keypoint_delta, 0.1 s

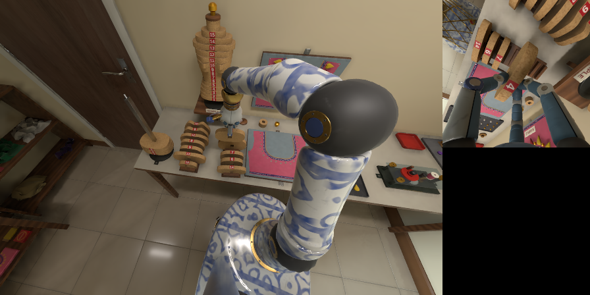R 39 518 426, 1 100 7, 6 -7 100, 12, tips 0 -22 146, 1 7 144, -9 8 142. Base. Camera 743, 0 85 53, 100 0 0

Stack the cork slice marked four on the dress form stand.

R469456487506500523506496513t500526486i481478479m520486485 B500500500
